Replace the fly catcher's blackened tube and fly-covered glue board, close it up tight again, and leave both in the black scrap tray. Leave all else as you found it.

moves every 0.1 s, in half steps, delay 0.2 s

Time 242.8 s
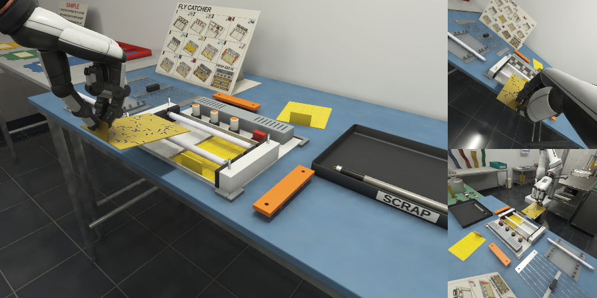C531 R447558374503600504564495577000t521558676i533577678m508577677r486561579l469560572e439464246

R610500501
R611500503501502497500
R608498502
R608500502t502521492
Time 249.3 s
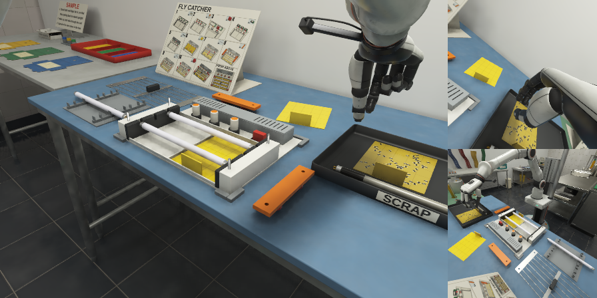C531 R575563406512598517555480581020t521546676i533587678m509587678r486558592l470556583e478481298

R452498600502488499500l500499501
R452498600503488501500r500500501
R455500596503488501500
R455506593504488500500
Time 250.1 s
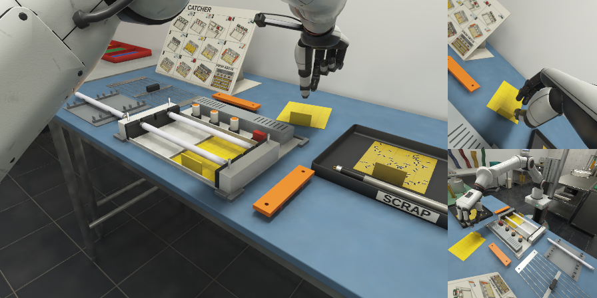C531 R556567446509598517541481589020t521546676i533587678m509587678r486557594l469555585e480498320

R500512496
hold
hold
hold
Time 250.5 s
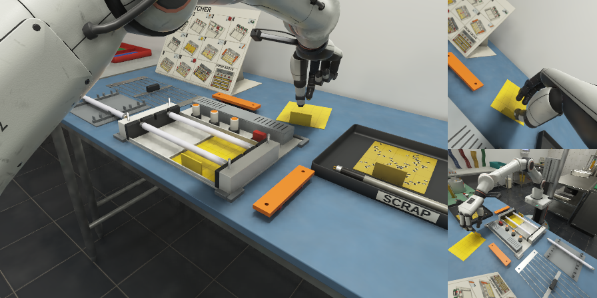C531 R555573448509598519541479589020t521546676i533587678m509587678r486557594l469555585e480501322

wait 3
R501498497
R501498497500498500500
R501498497
R501498497
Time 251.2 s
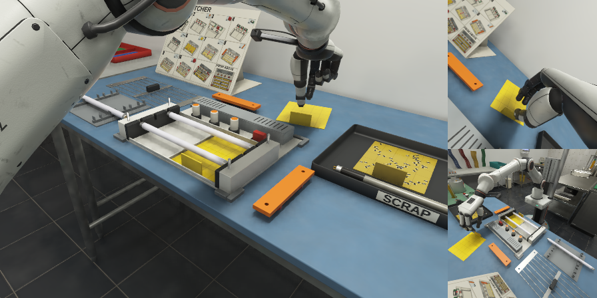C531 R556573448509598519541479589020t521546676i533587678m509587678r486557594l470555585e480500322

hold
hold
R501508497
R500518496
R500530496501500502500
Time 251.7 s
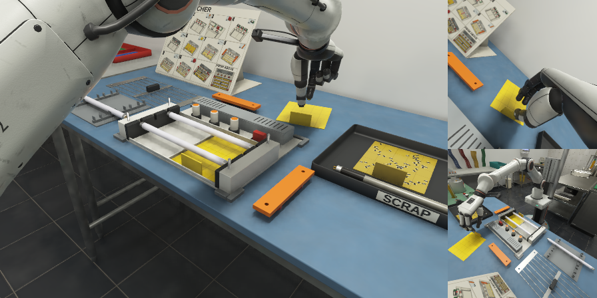C531 R556573448509598519540479589020t521546676i533587678m509587678r486557594l470555585e480501322

R498532496
R500530496
R499524498
R501520497
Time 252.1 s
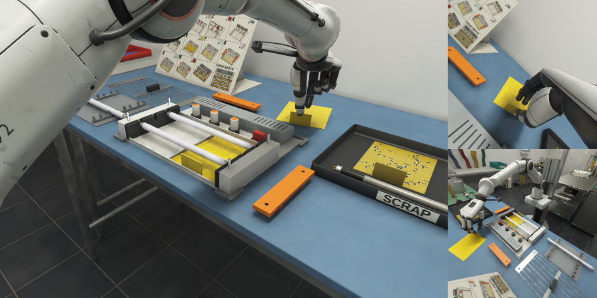C531 R556580448508598519540479589020t521546676i533587678m509587678r486557594l470555585e481502323

R499516498
R499508498
hold
hold
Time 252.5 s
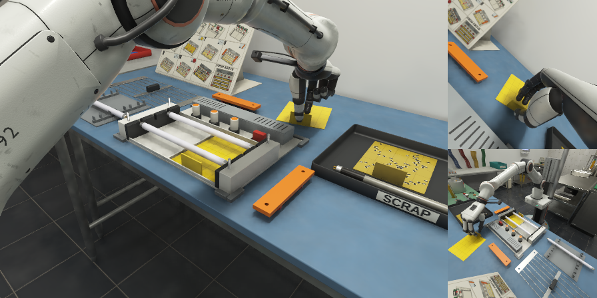C531 R556584448508598519540479589020t521546676i533587678m509587678r486557594l469555585e482503323

hold
Rt500504500i500496500m500495500
hold
Ri500496500m500495500
Rt500503500i500496500m500495500
Rt500503500i500496500m500495500
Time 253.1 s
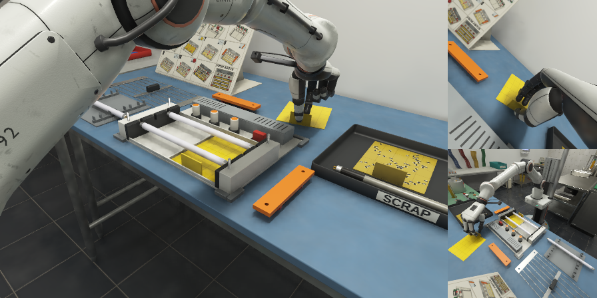C531 R556585448508598519540479589014t521549676i533584678m509584678r486557594l469555585e482503323

Rt500503500i500495500m500495500
Rt500503500i500495500m500495500
Rt500503500i500495500m500495500
Rt500504501i500496500m500499500
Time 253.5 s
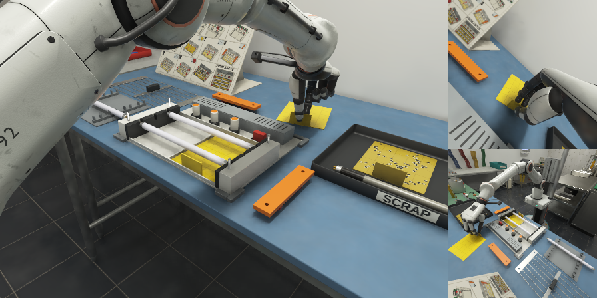C531 R556585448508598519540479589005t522552676i533579678m509578678r486557594l469555585e482503323

Rt500504499i500498499m500498498r500500499
Rt501513495i498495497m500494496r500500496l501501497
Rt502522491i497490495m499489494l501501496
Rt502522491m499489494r500500496
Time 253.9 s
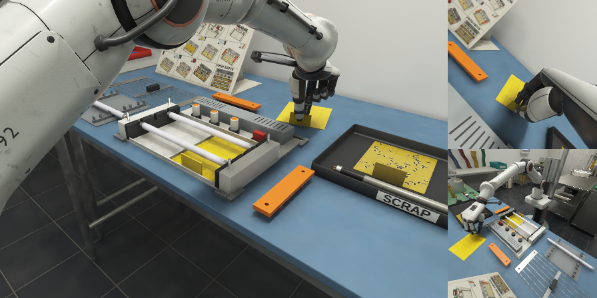C531 R556584448508598519540479589000t522554677i534575678m509576678r486557594l470555585e482503323

Rt502522492i498489496m499488495r500500496l501501496
Rr500500496
Rr500501496l501501497
Rm499489494r500501496l500501497
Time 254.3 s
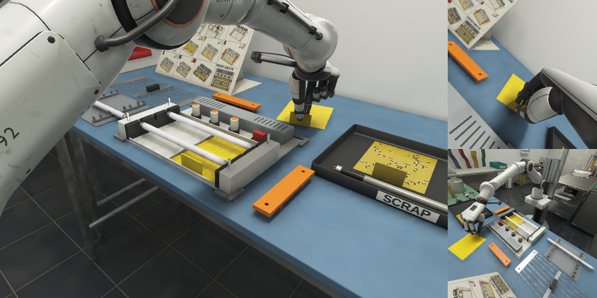C531 R556585448508598519540479589000t522556676i533575677m509575677r486557589l470556580e482503323

R500490496
R501476497r499501496l500501497
R501452497
R499426498r499501497l500501497
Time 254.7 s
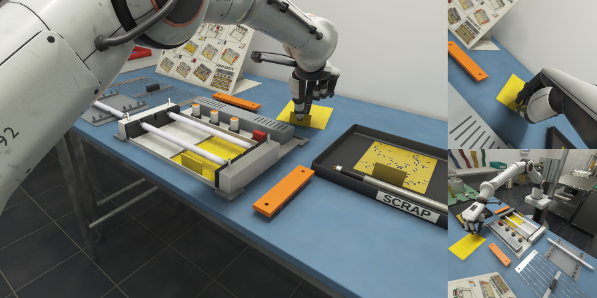C531 R556584448508598519540479589000t522556676i533575677m509574678r486558584l470558576e482503323

R486412492
R465414478500502500500r500502499
R440442462500504500500
R421472452500504500500
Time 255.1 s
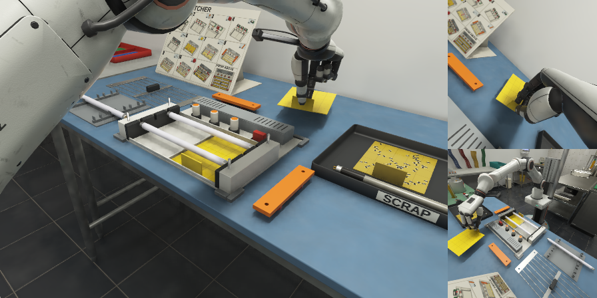C531 R555570447508598519540479589000t522556676i533575677m509574678r486559580l469559573e480499321

R408492446498504501500r499502499
R405500443497506499500
R405500443497506499500
R407500444496504502500
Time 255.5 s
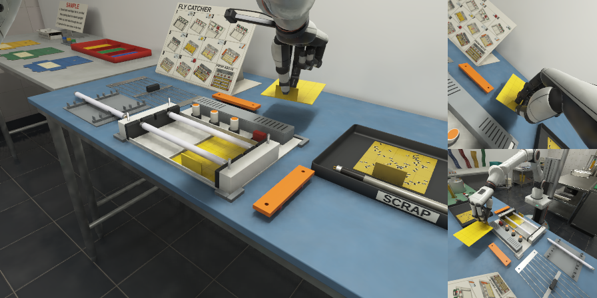C531 R539562438509597520543478587000t522556676i533575677m509574677r486560580l469559572e468482310

R410500445496504502500
R411500446496506502500
R415500449496506502500
R420500450496504502500
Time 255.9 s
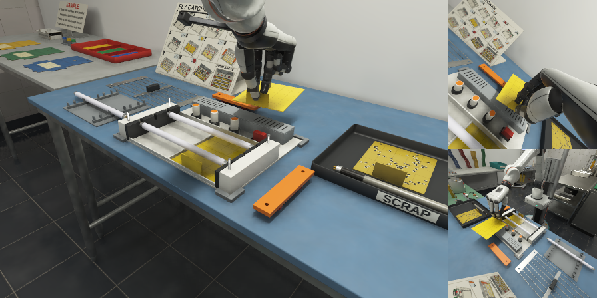C531 R519562426511597520547477585000t522556676i533575677m509574677r485561579l469559572e455471297

R421502452496504502500
R419500453496504502500
R415500449496506502500
R408502446498506501500
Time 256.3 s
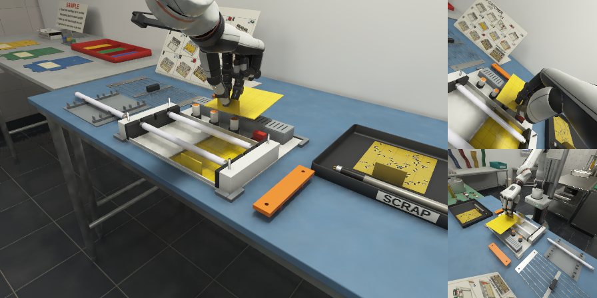C531 R501562415511597519550478583000t522556676i533575677m509574677r485561579l469559572e446465286

R408502446498506501500
R406502445498506501500
R408502446496504502500
R407502444496504502500t503523491m499490495
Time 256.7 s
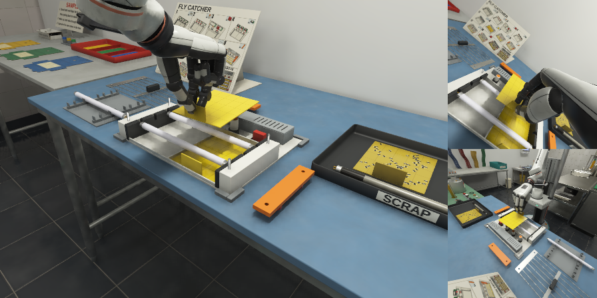C531 R482562404512597519554478581000t522556676i533575677m509574677r485561579l469559572e438462272

R407502444496504502500
R407504444496506502500
R408504446496506502500
R408502446496504502500
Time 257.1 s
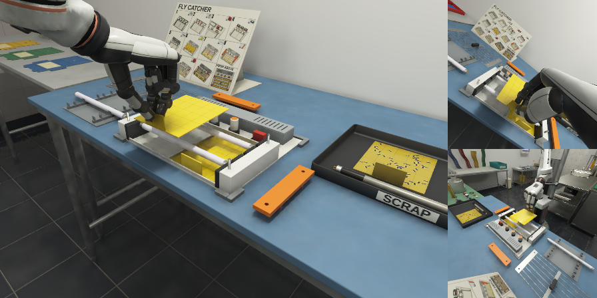C531 R462562392513597518557477579000t522556676i533575678m509574678r485561579l469559572e436462258

R408502446496504502500
R408502446496504502500
R417516452496504502500
R432544460495504503500
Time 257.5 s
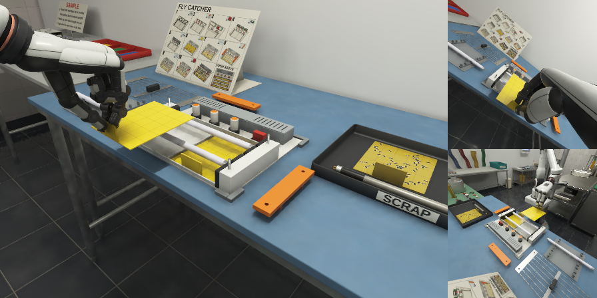C531 R442562380514597518561477576000t522556676i533575678m509574678r485561579l469559572e440463250

R455562472
R482564487
R498552496
R501536497
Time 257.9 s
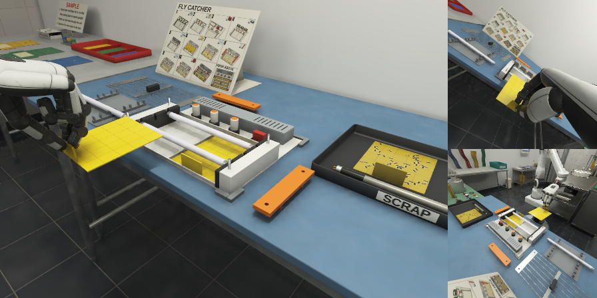C531 R427570372515597517563477574000t522556676i533575678m509574678r485561579l469559572e441462254

R501520497
hold
hold
hold
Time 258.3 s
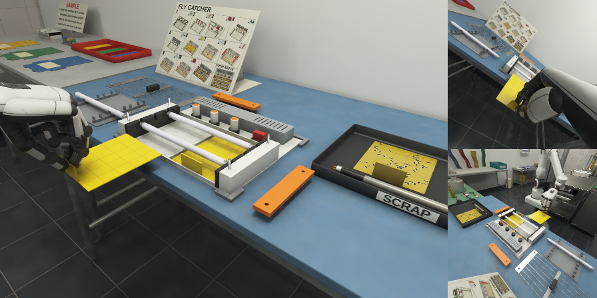C531 R427578371514598516563479574000t522556676i533575678m509574678r485561579l469559572e439462259

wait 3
R502500499
R503500501
hold
hold
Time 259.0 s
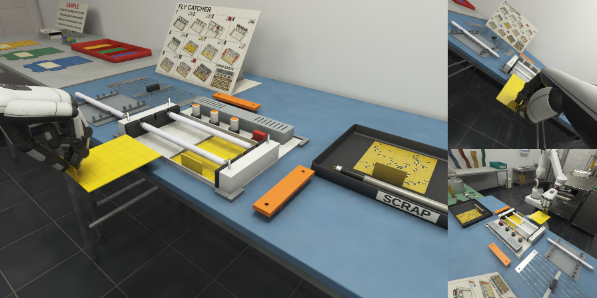C531 R427579371514598516563479575000t522556676i533575678m509574678r485561579l469559572e438462259

hold
R507498505496498502500
R513496516495494503500
R519496522495494503500
R522498522
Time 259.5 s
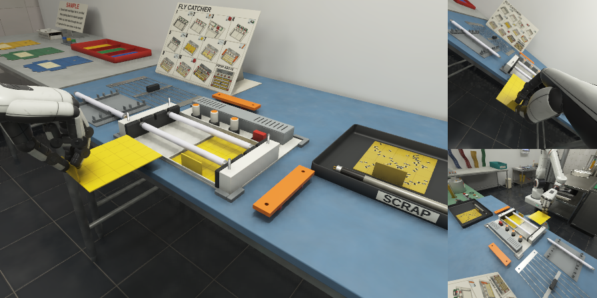C531 R427579372513598515563480575000t522556676i533575678m509574678r485561579l469559572e438462259

R523502526
R528508530500500500500
R533506534
R536502540
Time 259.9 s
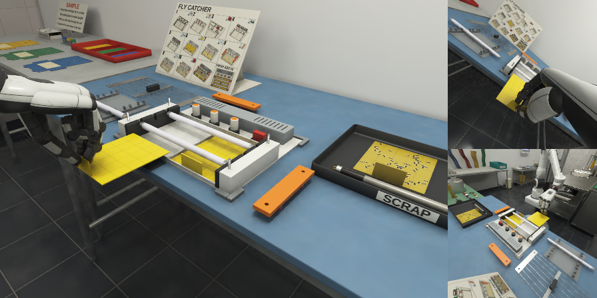C531 R431579378511599512561484577000t522556676i533575678m509574678r485561579l469559572e437462261

R536500540
R537498541
R539498542
R539498542
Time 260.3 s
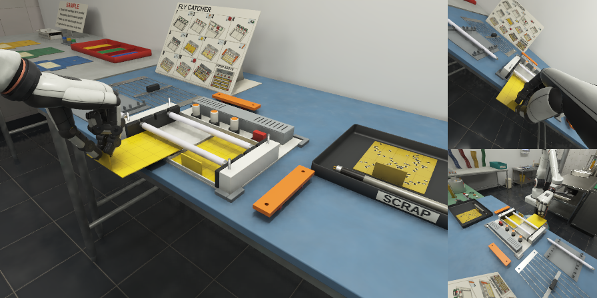C531 R439580386511599511561485578000t522556676i533575678m509574678r485561579l469559572e435462268

R538498543
R537498541
R529498532
R520496519
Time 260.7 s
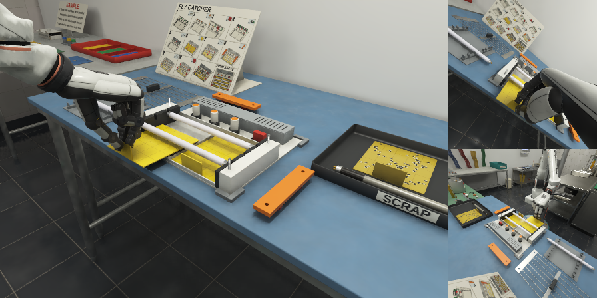C531 R447580396511599511561484578000t522556676i533575678m509574678r485561579l469559572e435463276

R511496508
hold
hold
hold
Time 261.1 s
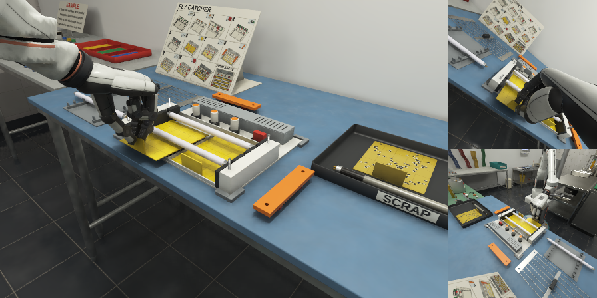C531 R452580401511599512561484578000t522556676i533575678m509574678r485561579l469559572e435463280

hold
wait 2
R499498498i498491496
hold
hold
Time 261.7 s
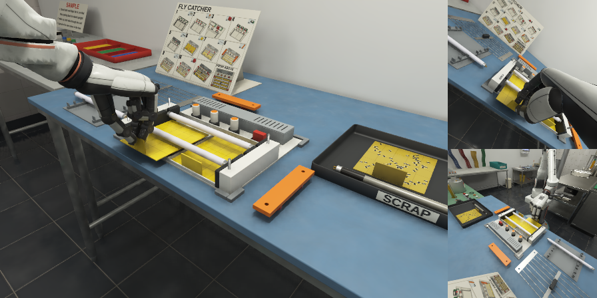C531 R452580401511599512561483577000t522556676i533575678m509574678r485561579l469559572e435463280

R501498497
hold
R502498499
R506498506
R510500515
R513500520
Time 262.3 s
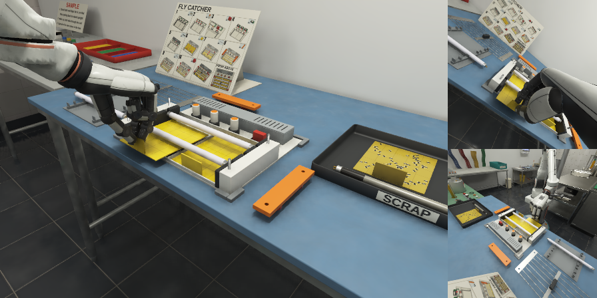C531 R451580401511599512561483577000t522556676i534575677m509574678r485561579l469559572e435463280

R516500521502498499500
R516500521
R513500520
R509504513
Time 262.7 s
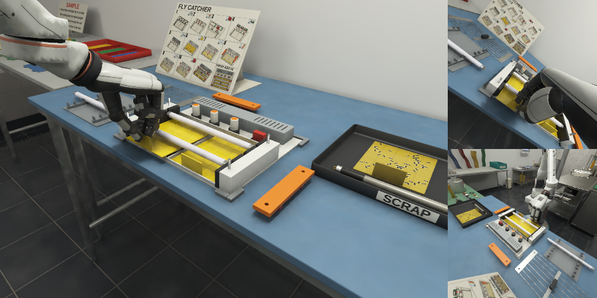C531 R454581406512599512560483578000t522556676i534575677m509574678r485561579l469559572e435464284

R505508504
hold
hold
hold
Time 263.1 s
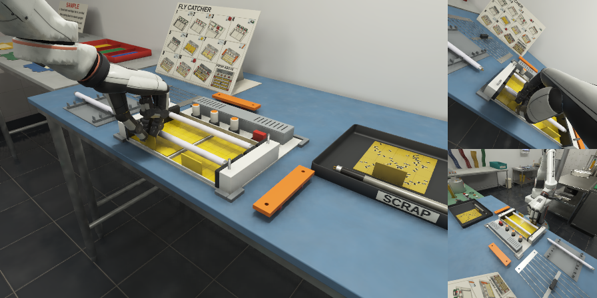C531 R456582409512599512560483578000t522556676i534575677m509574678r485561579l469559572e435465287

R499500498
R499504498503500501500
R499506498
R501508497
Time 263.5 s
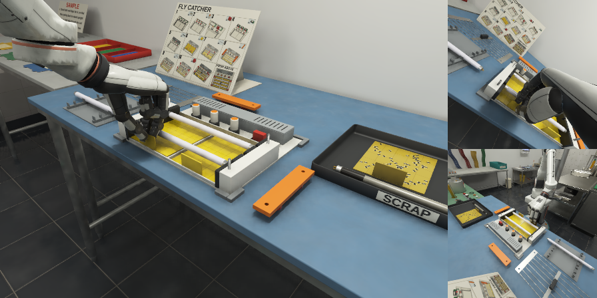C531 R456582409512598513560483578000t522556676i534575677m509574678r485561579l469559572e435465287

R501508497
R501508497
R501498497
hold
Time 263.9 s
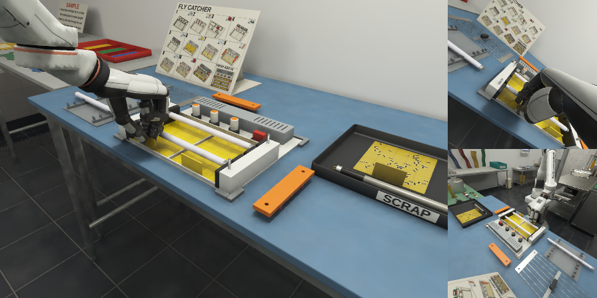C531 R456584409511598514560482578000t522556676i534575677m509574677r485561579l469559572e435465288

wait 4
Rt502519493i498493498m499492496
Rt501507498i499497499m500497499
Rt500499500i500501500m500501500l500500501
R502496499t500499500l500500501
R502486499t500498500i500502500m500502500l501500500
R501470497t500498500i500502500m500502500l501500500
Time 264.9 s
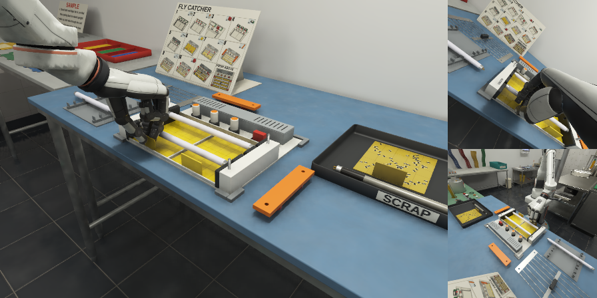C531 R456584409511598514560482578000t522554676i534577678m509575678r485561579l468559572e435465288

R499442498t500497500i500503500m500503500
R497420504i500503500m500503500r500499501
R482416521t500499500i500503500m500505500r500500504l500500504
R465430540498502501500r501497508l501497507
